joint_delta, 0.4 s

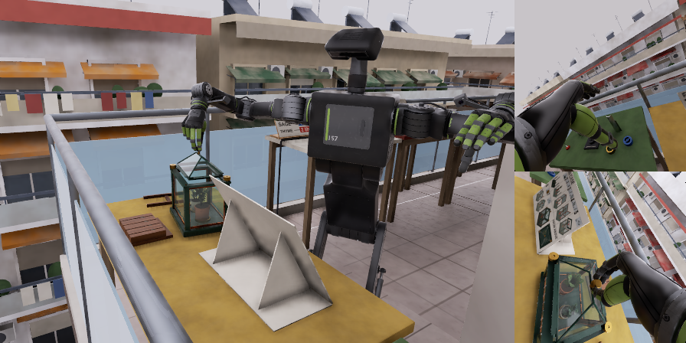R joints 107 121 -87 115 106 -73 -25, 275 -502 300, 4 1 -100, 94 33 4, 13, tips 15 32 124, 24 60 126, 6 58 125, -10 43 56, -22 42 51. L joints 80 83 -61 110 84 -34 21, 534 330 442, 54 -31 -78, -78 16 -60, 96, tips 15 12 123, 21 -106 124, 4 -106 125, -13 -107 122, -28 -104 102. Torso joints 459. Base. Camera 1352 274 609, -86 -42 -29, -45 89 3

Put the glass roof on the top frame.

R512533478519499540472487t502518493i498488495m500492497r500500500l501499501 L500500500500500500500500i500500500m500500500 B500500500
